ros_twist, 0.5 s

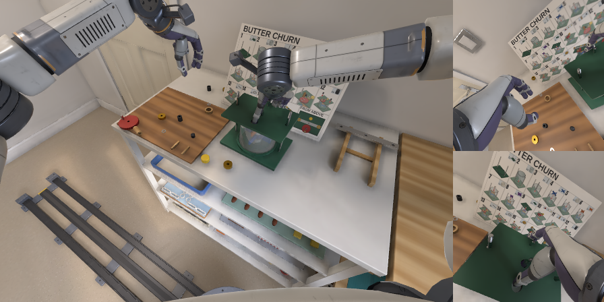R 599 -176 136, 12 13 -98, 76 -65 1, 93, tips 15 -9 124, 24 100 126, 6 98 126, -10 43 56, -22 42 51. L 699 37 233, 0 0 -100, -80 60 0, 40, tips 15 -19 124, 24 -74 125, 6 -74 125, -10 -40 66, -21 -39 60. Base. Head -6 51. Camera 126 -8 531, 63 -7 -77, -11 -99 0

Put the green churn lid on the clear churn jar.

right_twist: {linear: {x: 0.000, y: 0.000, z: 0.000}, angular: {x: 0.00, y: 0.00, z: 0.00}}
right_gripper: {position: 0.096}
right_thumb: {thumb_x: -0.002, thumb_y: -0.086, thumb_z: -0.006}
right_index: {index_x: 0.003, index_y: 0.034, index_z: -0.005}
right_middle: {middle_x: 0.000, middle_y: 0.047, middle_z: 0.003}
right_ring: {ring_x: 0.000, ring_y: 0.000, ring_z: 0.000}
right_little: {little_x: 0.000, little_y: 0.000, little_z: 0.000}
left_twist: {linear: {x: 0.000, y: 0.000, z: 0.000}, angular: {x: 0.00, y: 0.00, z: 0.00}}
left_gripper: {position: 0.039}
left_thumb: {thumb_x: 0.000, thumb_y: 0.000, thumb_z: 0.000}
left_index: {index_x: 0.000, index_y: 0.000, index_z: 0.000}
left_middle: {middle_x: 0.000, middle_y: 0.000, middle_z: 0.000}
left_ring: {ring_x: 0.000, ring_y: 0.000, ring_z: 0.000}
left_little: {little_x: 0.000, little_y: 0.000, little_z: 0.000}
cmd_vel: {linear: {x: 0.000, y: 0.000}, angular: {z: 0.000}}
head: {pan: 0.00, tilt: 0.00}
